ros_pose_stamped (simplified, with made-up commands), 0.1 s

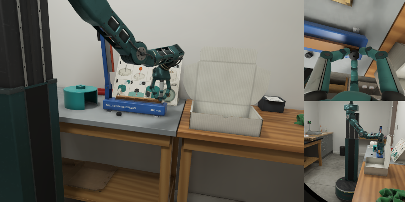R 292 460 93, 0 0 -100, 96 -27 0, 28, tips 0 -22 152, 20 11 152, -19 11 152. Base. Camera 489 -660 373, -20 94 -26, 97 22 4
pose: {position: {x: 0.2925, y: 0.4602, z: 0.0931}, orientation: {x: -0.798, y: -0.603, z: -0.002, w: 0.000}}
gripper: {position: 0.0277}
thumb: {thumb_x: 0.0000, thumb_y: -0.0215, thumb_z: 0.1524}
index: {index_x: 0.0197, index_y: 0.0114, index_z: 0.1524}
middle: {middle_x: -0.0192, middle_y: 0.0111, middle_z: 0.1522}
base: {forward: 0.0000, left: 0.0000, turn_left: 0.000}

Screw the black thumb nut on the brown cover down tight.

pose: {position: {x: 0.2924, y: 0.4602, z: 0.0932}, orientation: {x: -0.809, y: -0.587, z: -0.002, w: 0.000}}
gripper: {position: 0.0084}
thumb: {thumb_x: 0.0000, thumb_y: -0.0151, thumb_z: 0.1510}
index: {index_x: 0.0123, index_y: 0.0069, index_z: 0.1503}
middle: {middle_x: -0.0121, middle_y: 0.0068, middle_z: 0.1504}
